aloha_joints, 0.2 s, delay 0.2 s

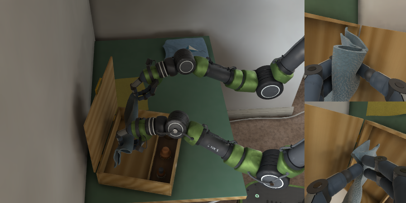R joints -12 22 95 14 -44 160, 743 -60 238, 54 14 -83, -74 -39 -55, 0, tips 0 2 141, 12 18 146, -12 20 145. L joints -10 17 93 -25 -37 -154, 745 149 200, 59 3 -81, 80 10 59, 0, tips 0 7 142, 12 -9 145, -12 -8 144. Torso joints 620. Base. Camera 469 928 1349, 14 -65 -75, -98 -19 -1
[-0.180, 0.301, 1.627, -0.442, -0.650, -2.685, 0.00, 0.000, 0.007, 0.142, 0.012, -0.009, 0.145, -0.012, -0.008, 0.144, -0.208, 0.379, 1.651, 0.240, -0.762, 2.798, 0.00, 0.000, 0.002, 0.141, 0.012, 0.018, 0.146, -0.012, 0.020, 0.145, 0.620, 0.000, 0.000, 0.000]

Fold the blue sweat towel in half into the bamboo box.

[-0.168, 0.357, 1.399, -0.474, -0.507, -2.606, 0.00, 0.000, -0.008, 0.135, 0.012, 0.004, 0.139, -0.012, 0.003, 0.139, -0.186, 0.411, 1.467, 0.323, -0.620, 2.700, 0.00, 0.000, 0.014, 0.134, 0.012, 0.001, 0.139, -0.012, 0.007, 0.140, 0.620, 0.000, 0.000, 0.000]
